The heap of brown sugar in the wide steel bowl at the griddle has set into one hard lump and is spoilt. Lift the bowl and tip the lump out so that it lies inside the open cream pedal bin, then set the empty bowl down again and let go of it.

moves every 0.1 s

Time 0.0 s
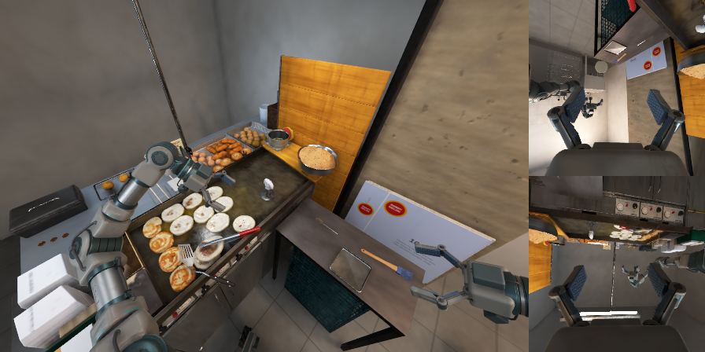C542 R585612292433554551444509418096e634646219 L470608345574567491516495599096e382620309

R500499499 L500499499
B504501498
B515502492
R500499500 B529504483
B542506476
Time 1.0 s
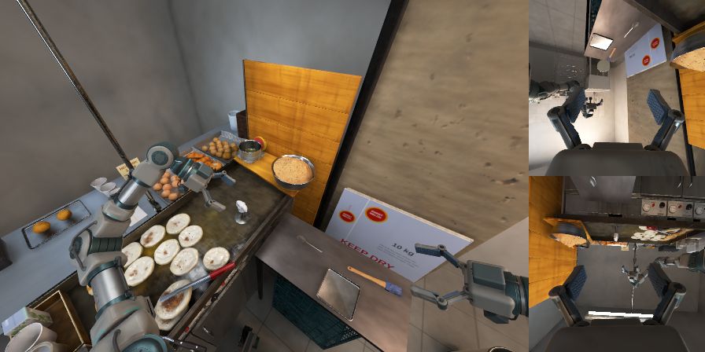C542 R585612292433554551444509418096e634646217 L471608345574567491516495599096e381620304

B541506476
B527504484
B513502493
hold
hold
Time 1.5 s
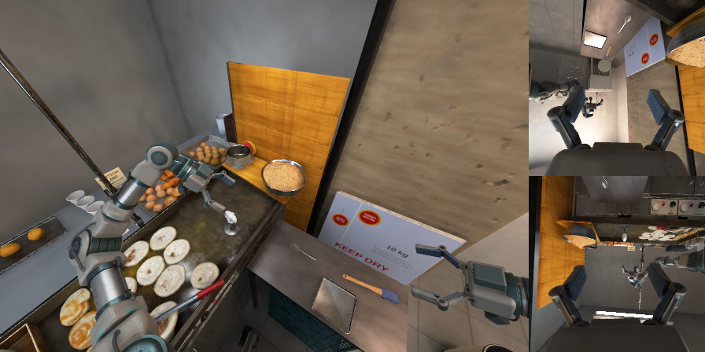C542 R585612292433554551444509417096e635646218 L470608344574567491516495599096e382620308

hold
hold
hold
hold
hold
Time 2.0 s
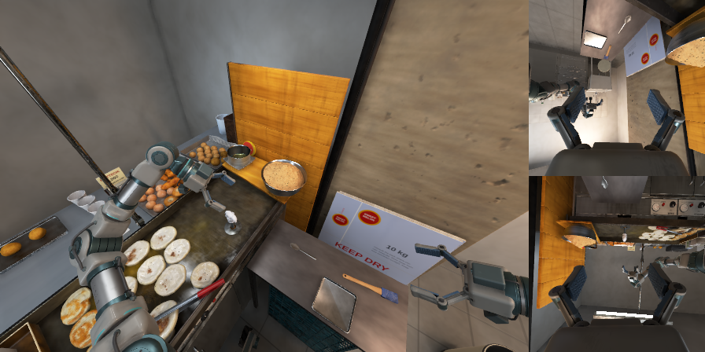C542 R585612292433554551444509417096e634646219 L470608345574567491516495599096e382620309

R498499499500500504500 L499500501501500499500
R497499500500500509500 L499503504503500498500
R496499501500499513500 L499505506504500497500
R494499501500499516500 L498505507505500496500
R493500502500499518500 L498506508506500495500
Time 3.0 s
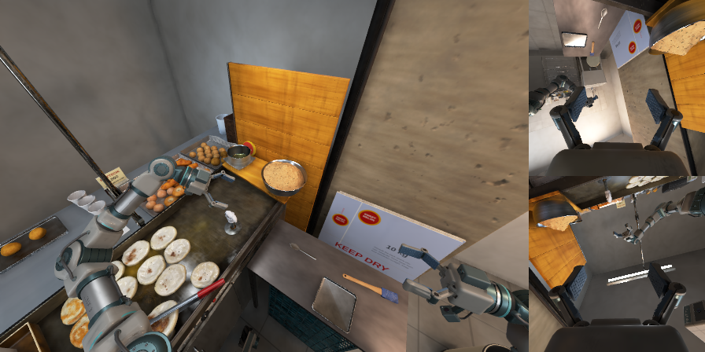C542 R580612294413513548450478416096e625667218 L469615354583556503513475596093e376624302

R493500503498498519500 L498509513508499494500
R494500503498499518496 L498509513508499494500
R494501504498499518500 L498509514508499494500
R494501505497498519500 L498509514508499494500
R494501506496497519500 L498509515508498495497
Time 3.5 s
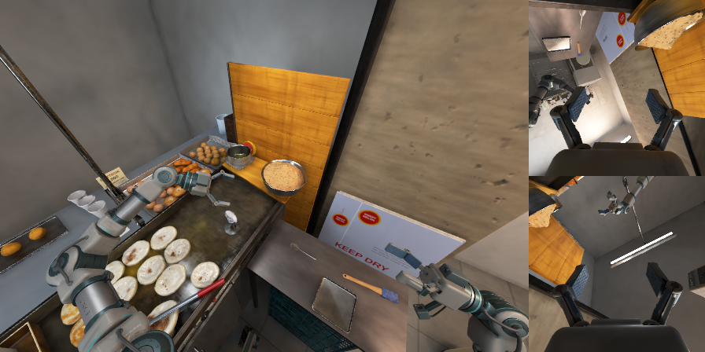C542 R576613298413482546465457417092e616680218 L468622363589544512507459591093e373626298

R494501506496497518500 L499509515508498495500
R494501506496498518500 L499509515508499495500
R494502506495498518497 L499508515509498495500
R494502507494497518500 L500508515509498495500
R494502508494497518500 L500508516509498495500
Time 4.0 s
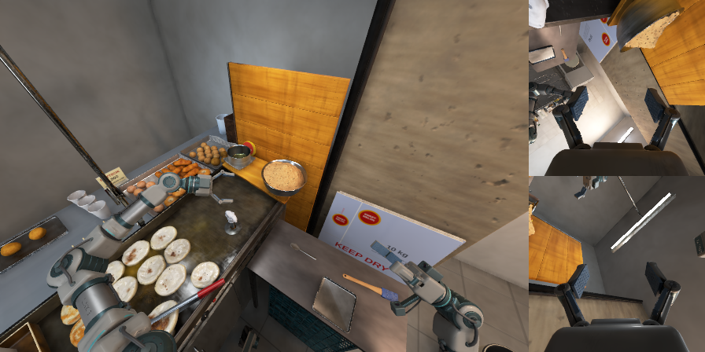C542 R573615302421458544487441421089e605690219 L468627372592533521500445583090e373629297

R494502510494497517500 L500508517508498495500
R494503511493497517500 L500508518508497496497
R494503512492497517500e477514505 L501508518509497496500
R494504512492497517500e477512505 L501508518509497496500
R494505514492497517500 L501508518509497497500
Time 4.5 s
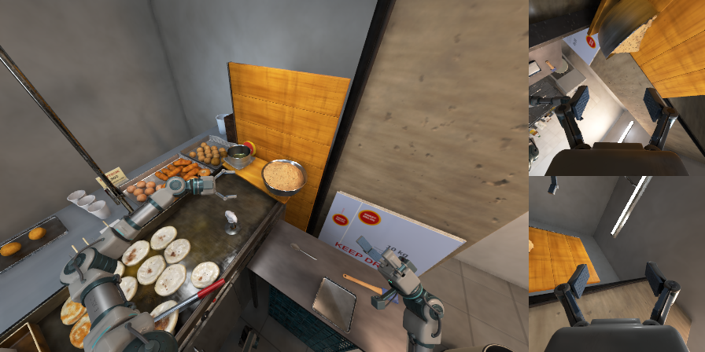C542 R569617309435441547512430430089e593697221 L468632382593521529492433574087e375634299

R493505516491496516497 L502507519509497498500
R493505518489496515500 L503506520509496498500
R493506520488497515500 L503506521509496498497
R493508522487497514500 L503506522509496498500e513513511
R493508525486498512500 L504506522509496499500
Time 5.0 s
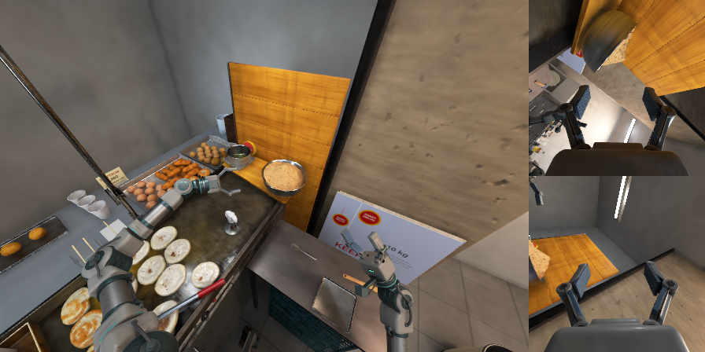C542 R565621320448436557537423447086e587700223 L469637395592512538485422561084e381641304

R493509529485499511500 L504504522509496500500
R493510531484499510496 L505504523509496501500
R492510534483500508500 L505503523509496502500
R492510537482502505496 L506503523509496502496
R493511539482504503500 L507502524509497503500
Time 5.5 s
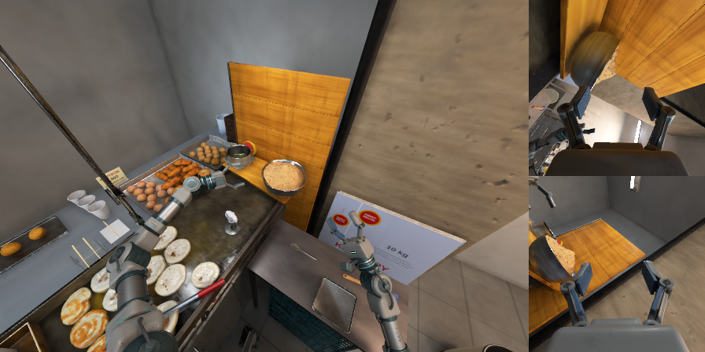C542 R560627339458449575549418472080e598693228 L472640408589507545483413546081e390648310

R493511539482505501500 L507502524509497504496
R495511540482507498500 L507499523509496504500
R498512539482510496500 L507499523508496505500
R500512538483511495500 L507498522508497506500
R500512538484512493497 L508498522507498506497
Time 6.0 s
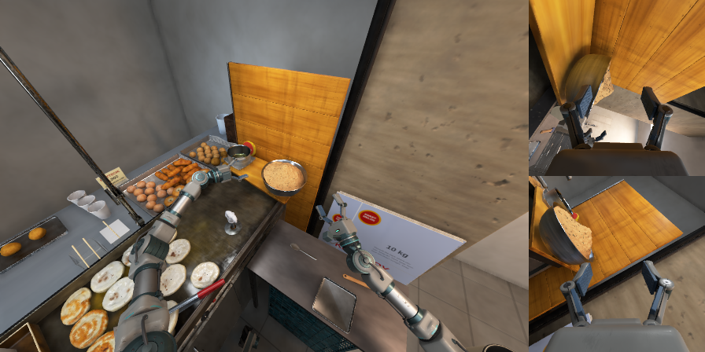C542 R557634361469476592544410491080e620661245 L475640421586507551490405531078e401650318

R499510537485512492500 L508498521507498506500
R498509535486512491500 L508497519506498507500
R498508533488513491500 L507496516505498507500
R498507531489514491500 L507495514505498506500
R499507529490513491500e478476533 L506496512504499505500
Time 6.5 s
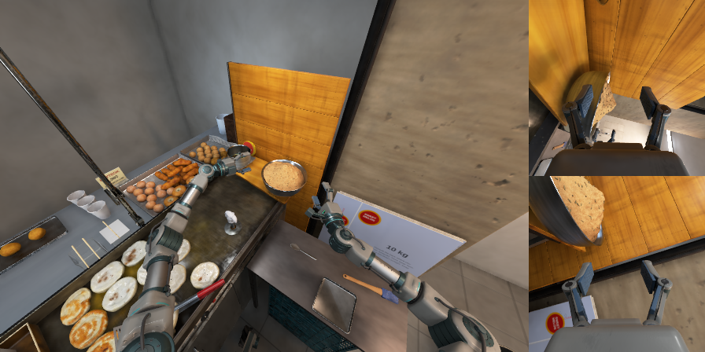C542 R555640379490500600529404503077e615643263 L479640431584511554500402521076e412646324

R499505527491512491500e476478531 L505496510503499505500
R500503520494510493497e479485524 L504497507503499504500
R499501513496507495500e483491517 L503496505502499503500
R500499506497504497500
hold
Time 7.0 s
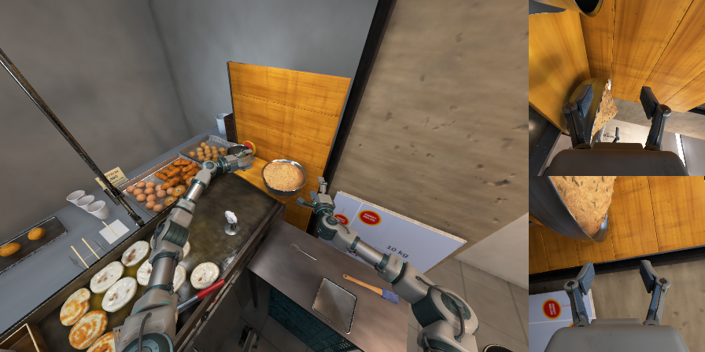C542 R555643388504509600520402508074e607635273 L481639435582514555505402518076e418642327

L501498497
hold
hold
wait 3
R501497497 L501496496
hold
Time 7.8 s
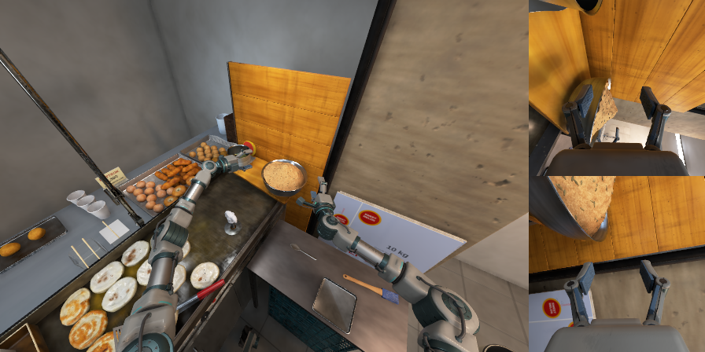C542 R555642388504509599520402508074e607635273 L481639434582514555505402518076e417643327

R501497497
hold
hold
R501508505501502501500 L507507500500501498500
R501518511501505503500 L514516504499501497500
R501527516501507504500 L519525507497501496500
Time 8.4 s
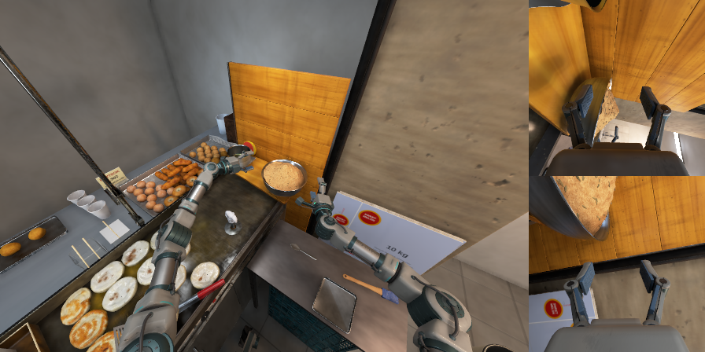C542 R555646390507509599522403507074e604638275 L484643436583512554503402518076e422644328

R501529518502508504500 L521527508497501495500
R498529518502507504500 L523526505497501495500
R494524518501507504500 L525522501498501496500
R488513516 L525513493499501497500
R481503513 L524504486
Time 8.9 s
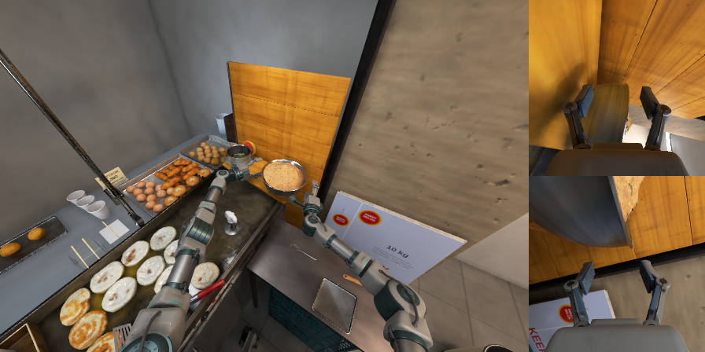C542 R552659400518508598529404502074e589648281 L495656438585508551495403523076e439644330

R481497510e475496512 L519498484e489516494
R484495507e479495510 L515495485
R493496503e487497506 L508496490
R496496500501500501500
hold
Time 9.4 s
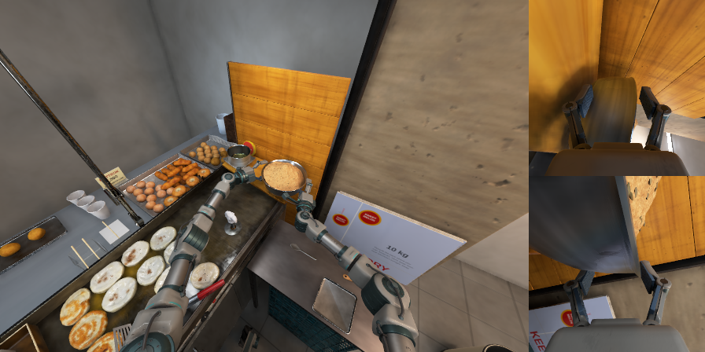C542 R547660404519508598528404502075e582646284 L501656434585508552495403523076e433650328

R496495499501499501500
hold
R496495499501499501487 L504496494499501499485
hold
hold
hold
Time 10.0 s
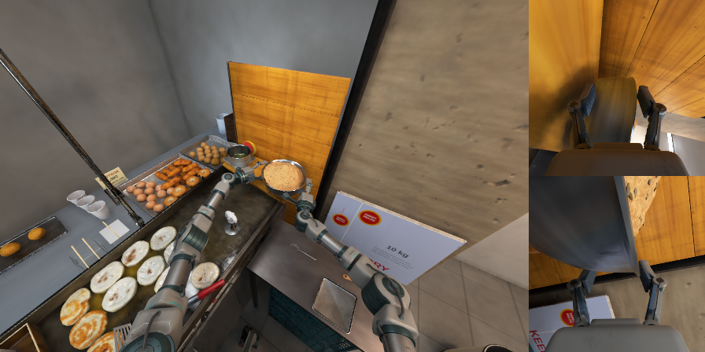C542 R548659404520508598527404502068e582646284 L501656435585509553496403522068e433650328

R493496501 L509497493
R491496503 L511497492
R488495504501498502490 L514497491499502499492
R486495505 L516497490
R485495505 L517497490
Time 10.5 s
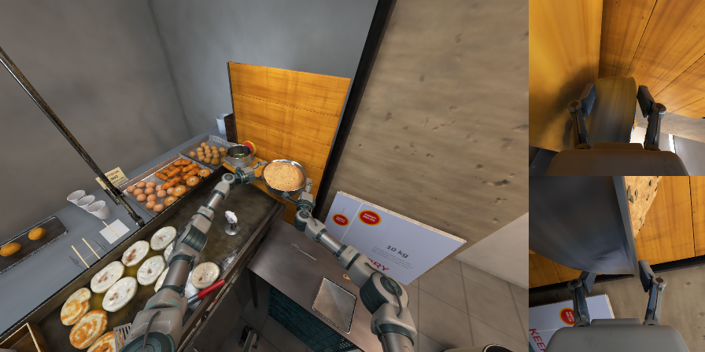C542 R548659405522508597526404503068e581646285 L501656435584509554496402522067e432651328

R484495504 L518497490
R483495504
L519497489
hold
R481490502 L518491488
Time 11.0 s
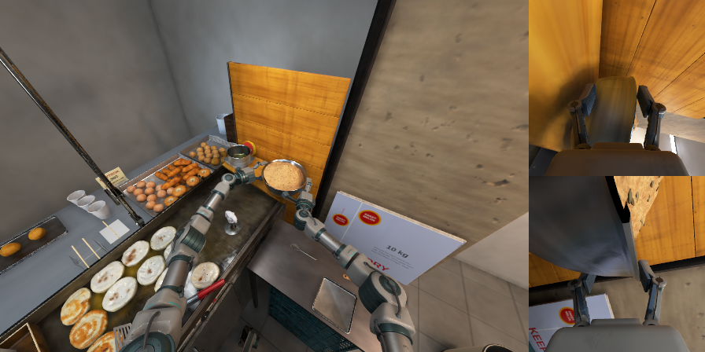C542 R548659405522509597526403503067e580646285 L500656434583509555497402521067e431651327

R480483500 L517485487498504497490
R479476498 L515478485
R477468495 L514469482
R476460490 L513461477
R474456486 L511457474
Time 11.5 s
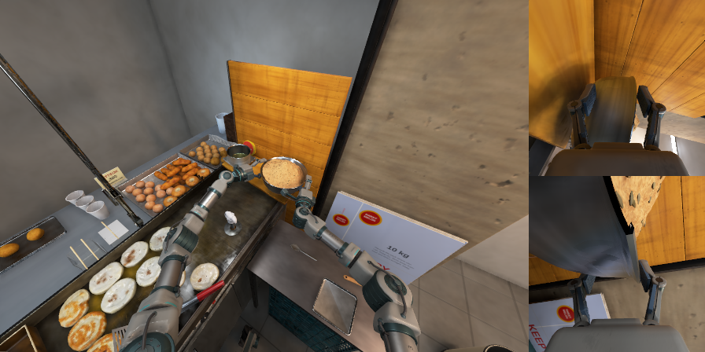C543 R547654402523510597525403505067e583642283 L499651431583511555499402522067e423649324

R471456482 L508458469498504494500
R467457477504496504500 L505460466
R464460473 L502464461497504493500
R464464471504495504500 L500467459
R467470475504495504500 L503473463497505493500
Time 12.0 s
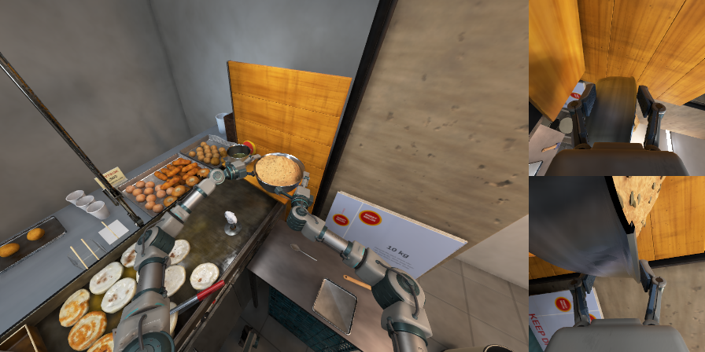C542 R539637389523511597523403506067e587637283 L491635418583510555497403522067e404644319

R472475482504495504500 L508478471497505493500
R478483491 L514484480
L518488486
hold
hold
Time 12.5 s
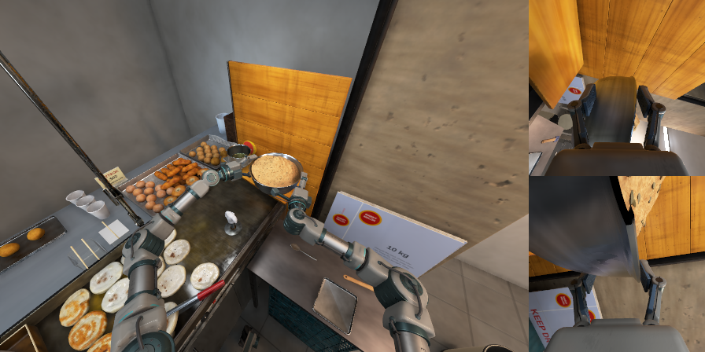C542 R536633384523511597522403506067e588636283 L488632413583510554496403523067e400643317

L519489487
hold
B500499498
B499498496
B498496493
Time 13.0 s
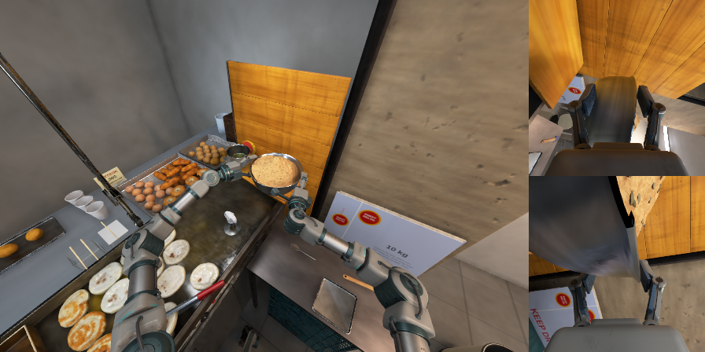C542 R536633384523511597522403506067e588636283 L488632413583510554496403523067e400642316

B497495490
B497494488
B496493486
R484489499 B496492485
B495492484
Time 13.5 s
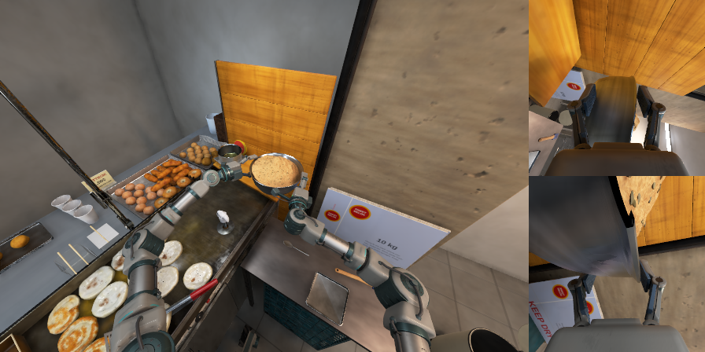C542 R536633384523511597522403506067e588636283 L489632413584510554496403523067e400642317

B495492484
B495492483
B496492483
B496492484
B496492486
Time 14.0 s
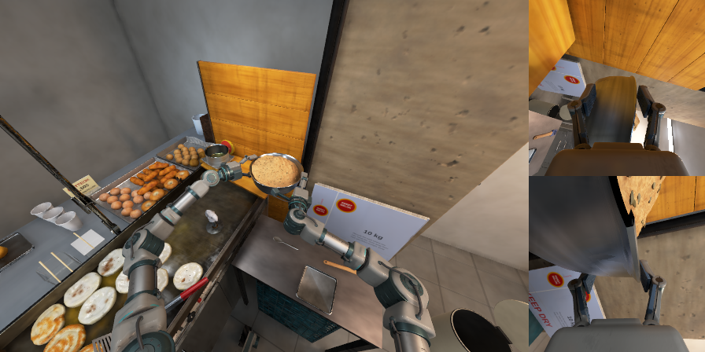C542 R536633384523511597522403506067e588636283 L488632413584510554496403523067e399642317

B496493487
B497495489
B498496491
L517490489 B498497494
B499498497
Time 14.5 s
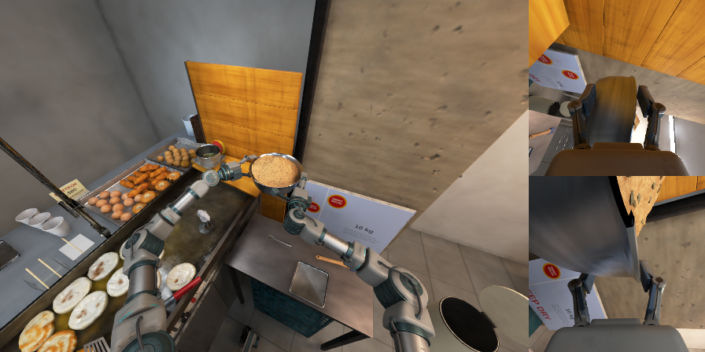C542 R535633384523511597522403506067e587636284 L488632413584510554496403523067e399643317

B500499498
B500499497
B498498495
B498496493
B497494490
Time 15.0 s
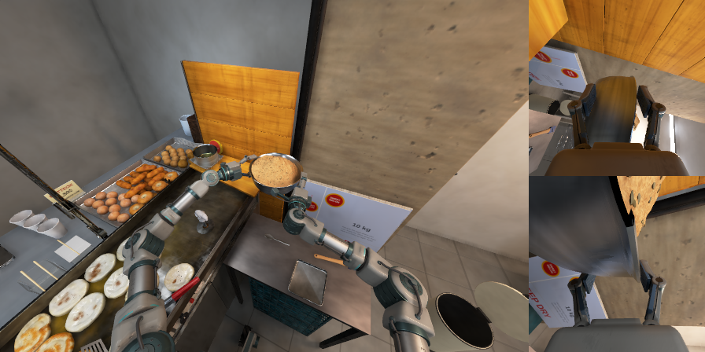C543 R536633384523512597522403506067e588636283 L488632413584509554496403523067e400643316

B497493488
B496493486
B496493485
B495492484
B495491483
